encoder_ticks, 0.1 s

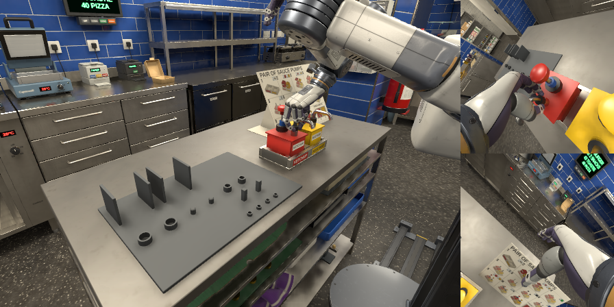R joints 113 24 -68 72 -107 101 -136, 622 -125 445, 0 0 -100, 100 0 0, 96, tips 15 -12 123, 21 106 124, 4 106 125, -13 107 122, -28 104 102. L joints 115 20 -112 121 84 -98 145, 446 95 136, -1 1 -100, -65 -76 0, 13, tips 14 -31 124, 25 -60 125, 5 -58 124, -10 -43 56, -22 -42 51. Torso joints 657. Base. Camera 199 843 421, 50 -74 -45, -83 -56 0
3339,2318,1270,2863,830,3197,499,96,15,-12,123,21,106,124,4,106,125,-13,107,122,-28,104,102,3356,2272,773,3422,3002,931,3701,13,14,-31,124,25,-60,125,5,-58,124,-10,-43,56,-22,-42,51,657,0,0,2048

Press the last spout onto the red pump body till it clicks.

3338,2318,1270,2863,829,3196,499,96,15,-12,123,21,106,124,4,106,125,-13,107,122,-28,104,102,3356,2272,773,3423,3001,931,3702,0,14,-32,124,26,-60,125,5,-57,124,-11,-43,56,-21,-42,51,657,0,0,2048
